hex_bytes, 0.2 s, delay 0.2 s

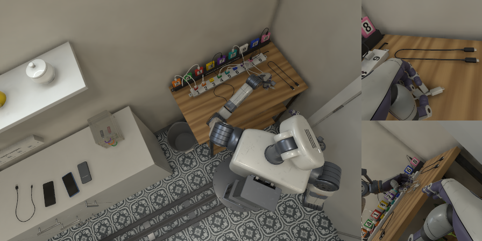R 484 1415 454, -92 -2 40, 40 -1 92, 96, tips 15 -12 123, 21 106 124, 4 106 125, -13 107 122, -28 104 102. L 391 1411 694, 38 91 -16, -41 0 -91, 10, tips 18 -29 107, 18 -65 108, 6 -44 74, -10 -41 66, -22 -39 59. Base. Camera 2256, -13 94 32, 99 13 0

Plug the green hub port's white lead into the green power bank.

8008008008008008000008008008008008008008008008008008008008008008008067FC80180981C7FFE3E800800800800800800800800800800800800800800800800800800
